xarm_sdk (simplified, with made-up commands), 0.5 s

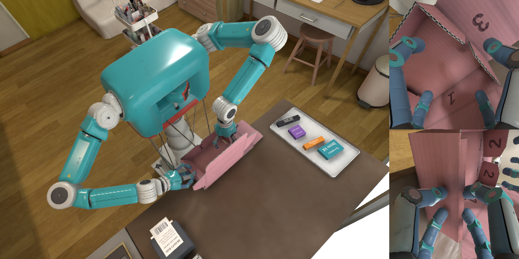R 350 -158 827, 6 84 -54, 73 34 59, 30, tips 0 -21 123, 22 0 123, 0 22 124, -21 0 123. L 358 51 862, 0 -1 -100, 4 100 -1, 91, tips 0 52 123, 52 0 123, 0 -52 123, -52 0 123. Base. Camera 741 -309 1739, -49 28 -82, 66 74 -14
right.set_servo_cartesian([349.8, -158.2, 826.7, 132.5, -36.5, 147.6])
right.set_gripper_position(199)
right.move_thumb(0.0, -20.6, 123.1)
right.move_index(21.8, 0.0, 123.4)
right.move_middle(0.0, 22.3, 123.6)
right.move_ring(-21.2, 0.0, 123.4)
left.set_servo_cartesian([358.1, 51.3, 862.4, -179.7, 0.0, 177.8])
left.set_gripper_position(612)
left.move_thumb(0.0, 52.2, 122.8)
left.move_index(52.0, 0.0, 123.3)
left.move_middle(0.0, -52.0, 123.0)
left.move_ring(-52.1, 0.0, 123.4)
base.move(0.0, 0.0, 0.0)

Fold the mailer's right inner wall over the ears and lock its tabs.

right.set_servo_cartesian([348.4, -158.6, 815.3, 133.7, -36.7, 147.3])
right.set_gripper_position(99)
right.move_thumb(0.0, -20.6, 123.3)
right.move_index(2.7, 0.0, 114.4)
right.move_middle(0.0, -1.7, 111.6)
right.move_ring(-19.2, 0.0, 123.4)
left.set_servo_cartesian([359.9, 73.7, 859.4, -179.8, -0.1, 177.5])
left.set_gripper_position(611)
left.move_thumb(0.0, 52.3, 122.8)
left.move_index(52.4, 0.0, 123.3)
left.move_middle(0.0, -51.5, 123.6)
left.move_ring(-52.4, 0.0, 123.4)
base.move(0.2, 0.0, 0.0)
